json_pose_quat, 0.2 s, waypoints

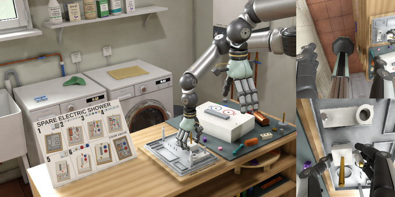R 490 -405 66, 2 1 -100, 97 23 2, 60, tips 0 -37 145, 23 29 147, 0 41 147, -23 29 146. L 484 -28 438, 0 0 -100, 0 -100 0, 126, tips 0 76 145, 23 -74 147, 0 -74 147, -23 -74 147. Base. Camera 1073 896 903, -27 -88 -38, -95 31 -6
{"right": {"position": [0.490, -0.405, 0.066], "rotation": [0.005, 0.619, 0.785, 0.009], "gripper": 0.060, "thumb": [0.000, -0.037, 0.145], "index": [0.023, 0.029, 0.147], "middle": [0.000, 0.041, 0.147], "ring": [-0.023, 0.029, 0.146]}, "left": {"position": [0.484, -0.028, 0.438], "rotation": [0.001, -1.000, 0.000, 0.001], "gripper": 0.126, "thumb": [0.000, 0.076, 0.145], "index": [0.023, -0.074, 0.147], "middle": [0.000, -0.074, 0.147], "ring": [-0.023, -0.074, 0.147]}, "base": [0.000, 0.000, 0.000]}

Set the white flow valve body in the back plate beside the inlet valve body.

{"right": {"position": [0.487, -0.408, 0.065], "rotation": [0.012, 0.625, 0.780, 0.014], "gripper": 0.044, "thumb": [0.000, -0.032, 0.145], "index": [0.023, 0.031, 0.147], "middle": [0.000, 0.030, 0.146], "ring": [-0.023, 0.032, 0.147]}, "left": {"rotation": [0.000, -1.000, 0.000, 0.000]}, "base": [0.000, 0.000, 0.001]}
